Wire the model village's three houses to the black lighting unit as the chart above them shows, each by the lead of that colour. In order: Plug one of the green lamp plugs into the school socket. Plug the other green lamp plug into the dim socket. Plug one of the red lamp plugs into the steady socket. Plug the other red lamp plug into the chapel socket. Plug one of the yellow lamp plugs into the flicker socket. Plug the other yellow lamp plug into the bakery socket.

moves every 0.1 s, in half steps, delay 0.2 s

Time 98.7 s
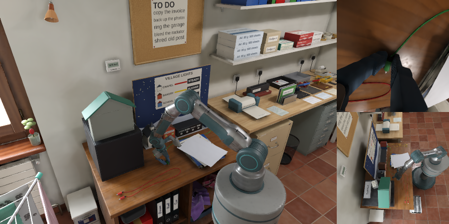C530 R501776553528594518579466552014e529637512

R502502500500500500494
hold
hold
hold
hold
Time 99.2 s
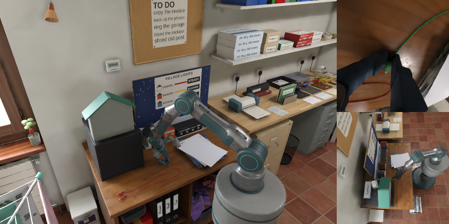C530 R500776553529594519578465551011e528638511

R504502500500500500500
R504502500500500500497
hold
hold
R502492500500502500500
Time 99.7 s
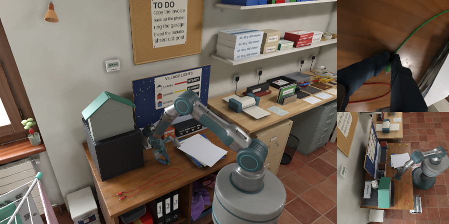C530 R500776553529594520578465551009e528638511

R500482502500506500500
R496466504500518500500
R497458506500534500500
R495464509500558500500
R497478506498576500500
R497488506498588500500
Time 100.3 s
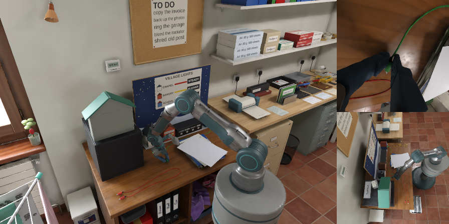C530 R500771554532593516584465541009e529636512

R498490504500590500500
R496490504500590500500
R496490500500588502500
R494490503500588502500
R492490501500588502500
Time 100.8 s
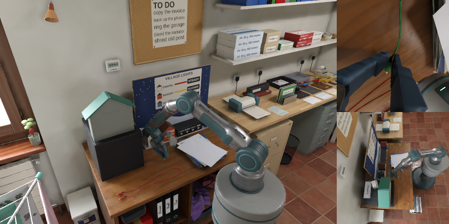C530 R498768556534594490590465473009e532642520

R492492503500590500500
R492492503500590500500
R495492509500588502500
R497492514500588502500
R500492520500588502500
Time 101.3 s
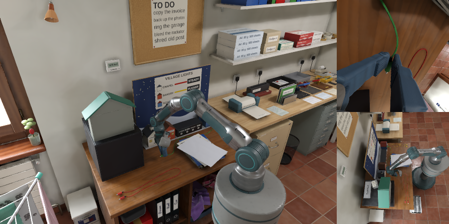C530 R496766557515594469537466414009e539642528

R498492520500586500500
R498494522500586500500
R496494523500586502500
R497494524500586502500
R495492527502586500500
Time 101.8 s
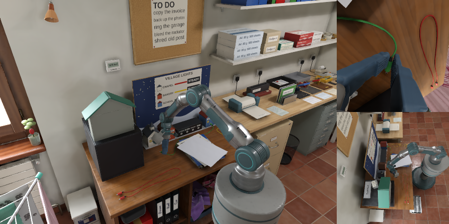C530 R495765562491594467473466410009e545638532

R495492531502586500500
R497494532502586500500
R509494545500580502500
R518494556500574502500
R527492568502566502500
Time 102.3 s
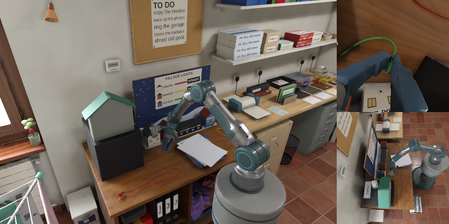C530 R493764569471594483418466454009e551631531

R530492571502562502500
R534494575502560502500
R538496576502558500500
R548494577502550500500
R558494576502540500500
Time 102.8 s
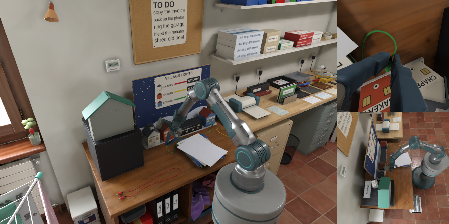C530 R499763586464593502407464508009e557630534

R572496573500528500500
R580498570500518500500
R588496567502510500500
R591496561
R594496556502502500500
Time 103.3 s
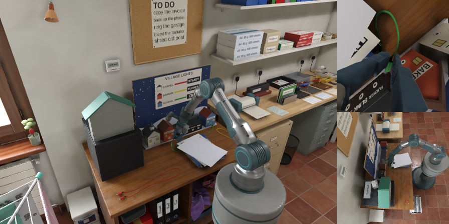C530 R514763605467593513414464537009e565631541

R596498554
R596498554500500500500
R594498552500496500500
R589498547502482500500
R585500541502464500500
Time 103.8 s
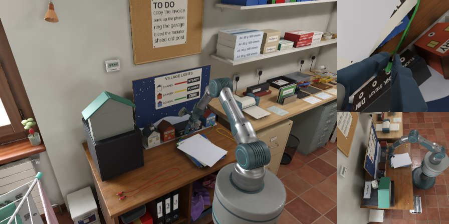C530 R538763621467593515415464539009e579634548

R574500532502446500500
R565502523502432500500
R556506518504424500500
R552512515504424500500
R537522510502434500500
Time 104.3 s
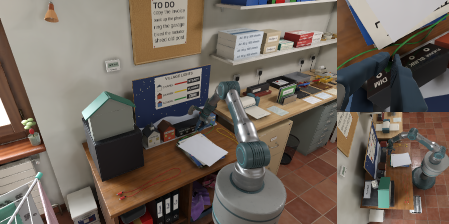C530 R558763631464593503407464506009e592643555

R523526508502446502500
R510522503502462502500
R506514499502476500500
R502506498
hold
